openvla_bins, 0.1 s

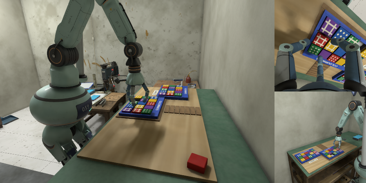R -5 48 793, 5 96 29, 28 -29 92, 66, tips 0 -40 146, 36 21 147, -36 21 147. Base. Camera 366, -5 -96 -29

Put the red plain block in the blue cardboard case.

128 128 128 128 128 128 118 128 128 128 128 128 128 128 128 128 128 126 128
